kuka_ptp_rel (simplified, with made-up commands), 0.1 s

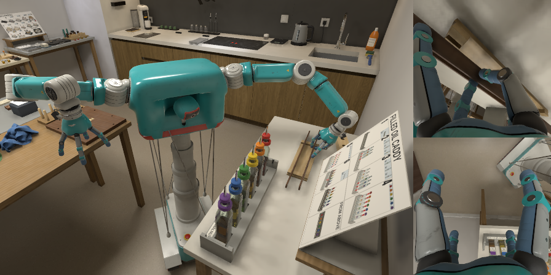R joints 76 100 -52 121 115 -99 -46, 332 -392 1140, 0 0 -100, 0 100 0, 126, tips 0 -73 123, 72 0 123, 0 72 123, -72 0 123. L joints 74 84 -121 61 -42 78 13, 320 618 880, -33 -29 -90, 67 59 -44, 3, tips 0 3 120, 86 0 116, 0 -13 126, -85 0 116. Torso joints 472. Base. Camera 1085 -206 1627, -78 25 -57, 32 95 -2

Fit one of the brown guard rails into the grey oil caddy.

L: PTP_REL {A1 3.30, A2 2.14, A3 0.05, A4 3.87, A5 -1.94, A6 0.92, A7 3.05}
L: GRIP(0.0)
